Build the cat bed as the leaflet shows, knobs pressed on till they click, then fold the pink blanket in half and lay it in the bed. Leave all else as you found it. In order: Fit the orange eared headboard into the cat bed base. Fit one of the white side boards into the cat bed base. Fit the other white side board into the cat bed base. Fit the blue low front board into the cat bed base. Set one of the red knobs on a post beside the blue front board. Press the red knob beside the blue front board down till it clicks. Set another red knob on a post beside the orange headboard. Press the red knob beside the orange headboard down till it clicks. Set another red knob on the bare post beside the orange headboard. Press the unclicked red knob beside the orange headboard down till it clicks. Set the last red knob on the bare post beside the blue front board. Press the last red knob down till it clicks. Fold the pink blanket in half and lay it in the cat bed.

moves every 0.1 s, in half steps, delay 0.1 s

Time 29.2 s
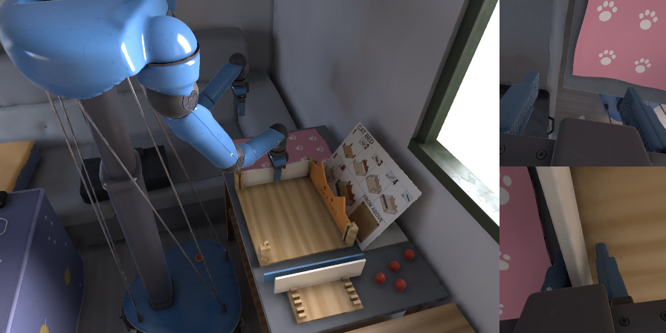C543 R531763521500600500526500403030e487682457 L490726595500600500527500404094e442693536

R500420500
R500404494
R505398480
R509406460
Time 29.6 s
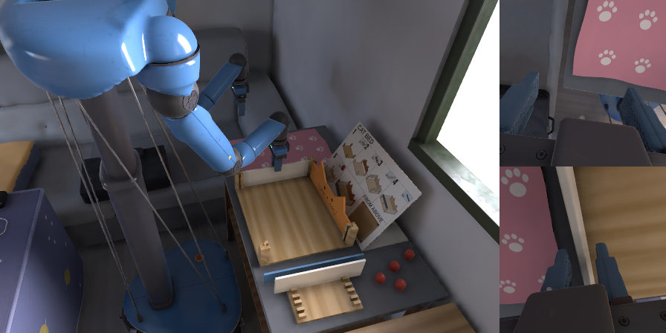C543 R531747520501600501526500403030e485684454 L490726595500600500527500404094e442693536

R516428436
R522454415
R525480401
R525500395
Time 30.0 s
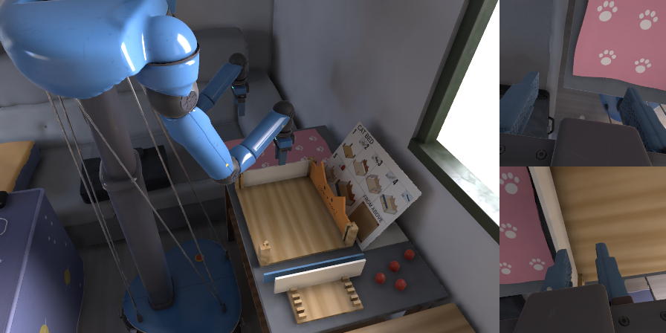C543 R533732510501600501526501403030e483687447 L490726595500600500527500404094e442693536

R525510395498502500500
R525512395
R527512395
R527512397
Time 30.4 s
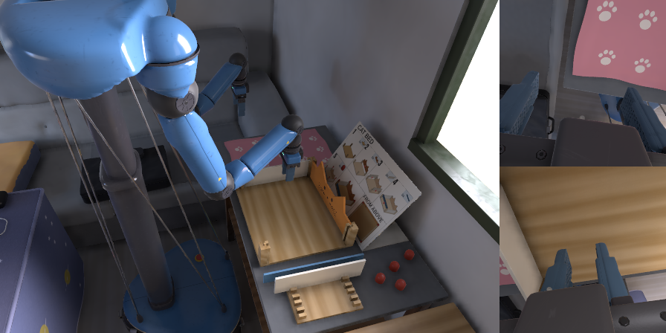C543 R539731488500600501525500403030e479691435 L490726595500600500527500404094e442693536

R527514397
R525514397498502500500
R525512397
R527512395
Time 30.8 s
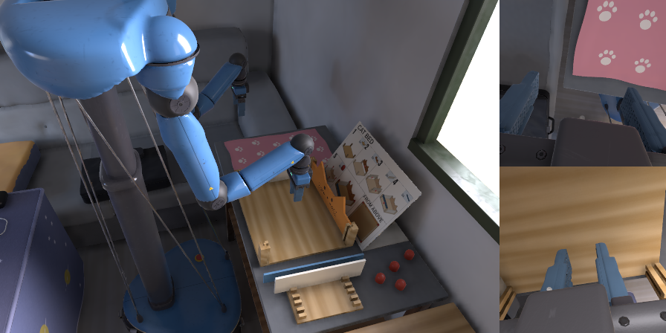C543 R545734462500600500525500403030e475693427 L490726595500600500527500404094e442693536

R527512395
R527512397
R527512397
R527512397500502500500
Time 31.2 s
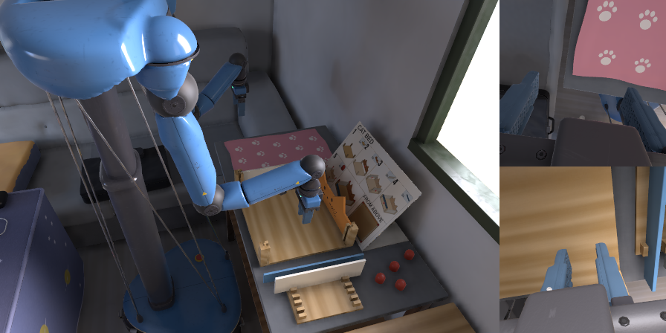C543 R551737439500600500525500403030e474693423 L490726595500600500527500404094e442693536

R527512397
R527512395
R527512397
R527514403
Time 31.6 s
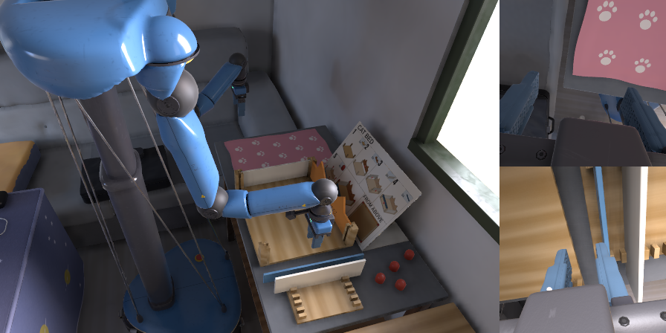C543 R556740417500600501524501403030e478693419 L490726595500600500527500404094e442693536

R518522430
R509528462
R504520486
R502506496
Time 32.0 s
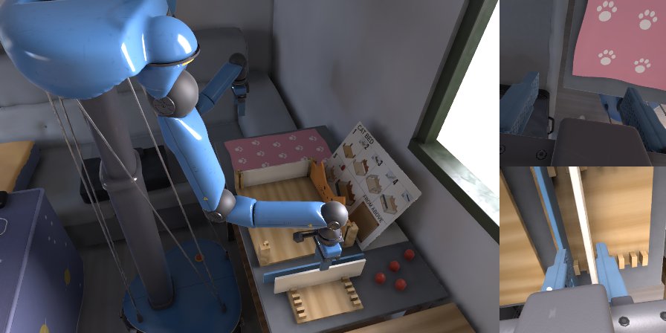C543 R560744402500600501524501403030e482692416 L490726595500600500527500404094e442693536

hold
hold
R500522498498502500500
R502548498
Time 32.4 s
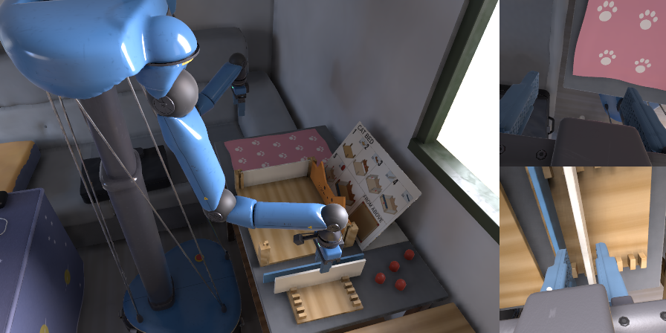C543 R561745401500600500524500403030e482692416 L490726595500600500527500404094e442693536

R502564500
R502568500
R500562500
R498548500
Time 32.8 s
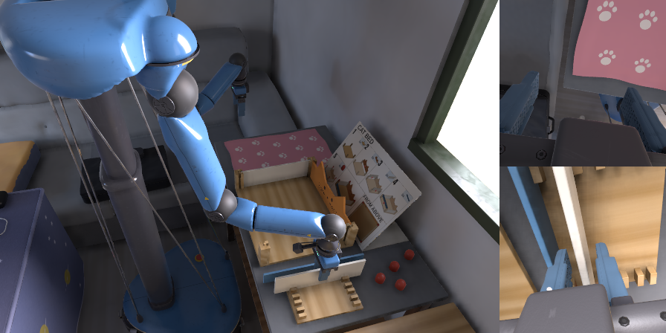C543 R561758401500600500523500403030e483691416 L490726595500600500527500404094e442693536

R498526500
hold
hold
hold
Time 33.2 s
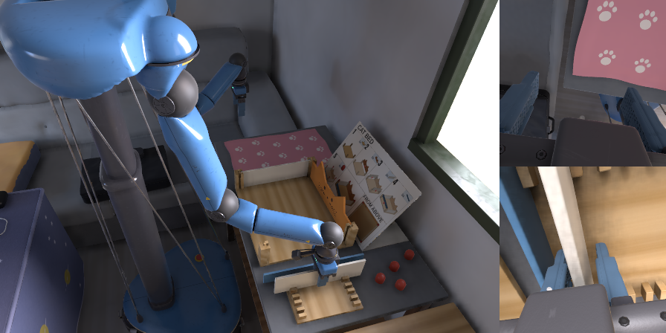C543 R561765401500600500523500403030e484691416 L490726595500600500527500404094e442693536

hold
R500500500500500500470
hold
hold
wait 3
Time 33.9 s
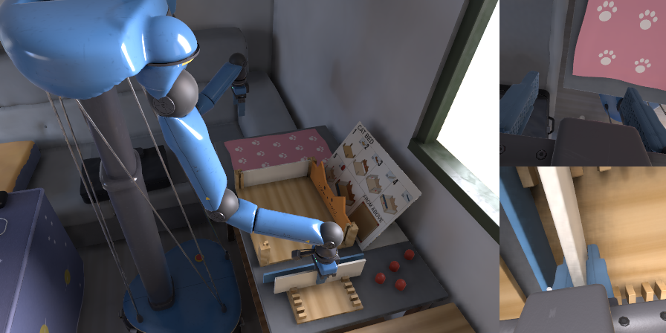C543 R561765401500600500523500403012e484691416 L490726595500600500527500404094e442693536

hold
hold
R500476500
R500448500
R498422506
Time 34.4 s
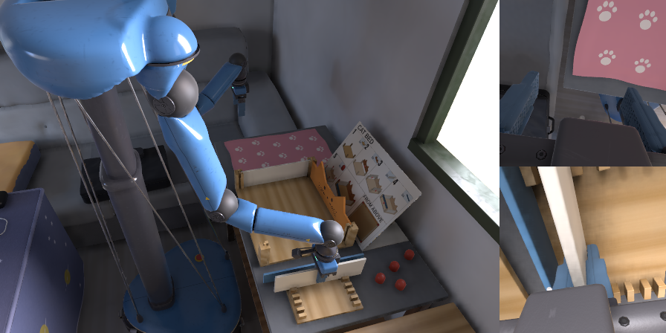C543 R561761401500600500523500403012e483691416 L490726595500600500527500404094e442693536

R496408518
R493412540500498498500
R488426564502498496500
R486444582502498496500
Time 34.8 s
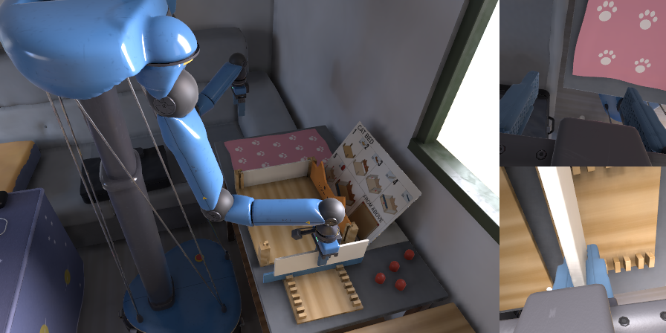C543 R560745405501600499523499403012e480692417 L490726595500600500527500404094e442693536

R483456592502496496500
R483466592502496496500
R486474582
R488498556502498498500
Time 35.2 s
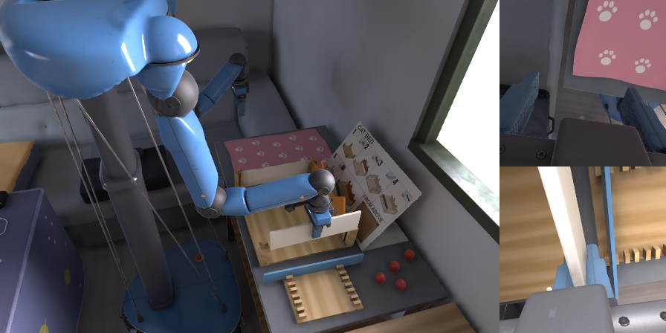C543 R556734426505600500525499403012e476693421 L490726595500600500527500404094e442693536

R495520528
R498518510
R500506502
hold
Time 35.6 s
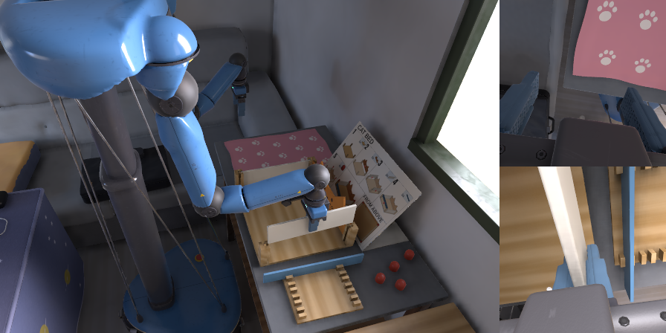C543 R555736432505600501526499403012e474693422 L490726595500600500527500404094e442693536

hold
R500502502
R500508502502500500500
R496520500
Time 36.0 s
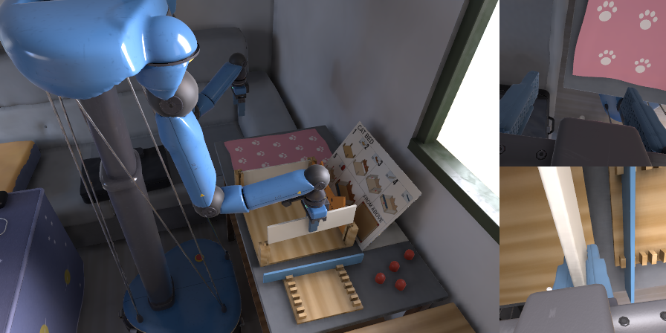C543 R555737432506600501526500403012e474693422 L490726595500600500527500404094e442693536

R490530496
R492530498498500502500
R498528500498500506500
R502538500498500508500
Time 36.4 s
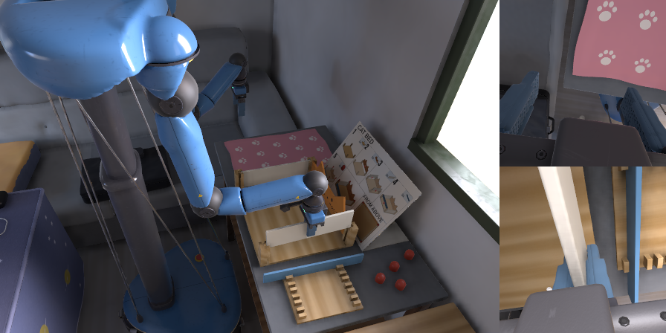C543 R554743431504600501526500403012e473693421 L490726595500600500527500404094e442693536

R504552500498500506500
R504568502
R500576502
R500556500
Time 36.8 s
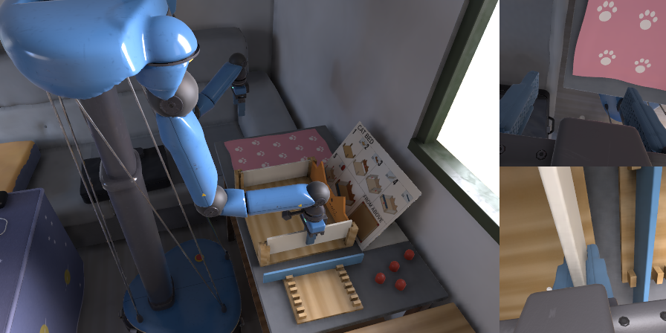C543 R555754432500600500526500403012e475693422 L490726595500600500527500404094e442693536

R500530500
R500512500500500500500
hold
hold
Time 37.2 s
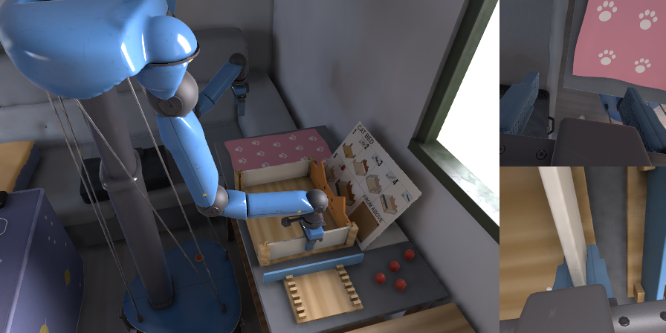C543 R555763432500600500526500403012e476693422 L490726595500600500527500404094e442693536

R500500500500500500518
hold
hold
hold
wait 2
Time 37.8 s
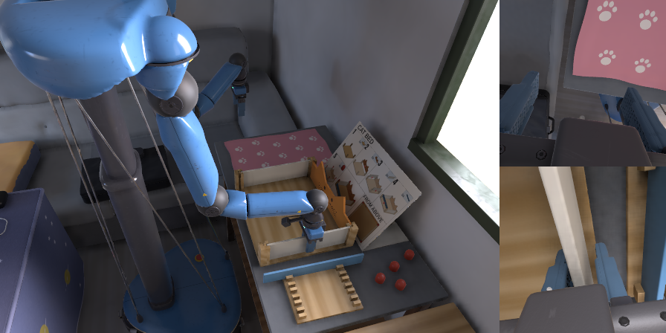C543 R555763432500600500526500403030e476693422 L490726595500600500527500404094e442693536

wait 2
R500478500
R500452500
R498426500
R498412496
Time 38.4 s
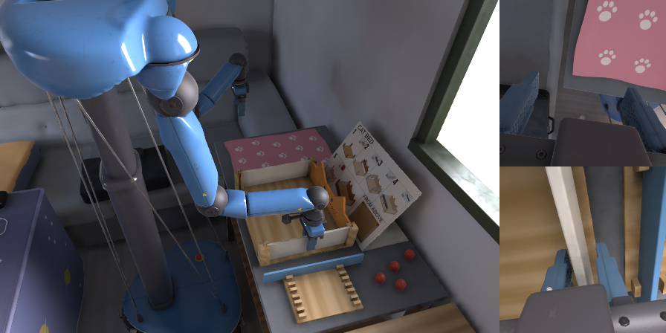C543 R555758432500600500526500403030e476693422 L490726595500600500527500404094e442693536

R502414482
R507432464500502502500
R510474440
R512516422500502500500
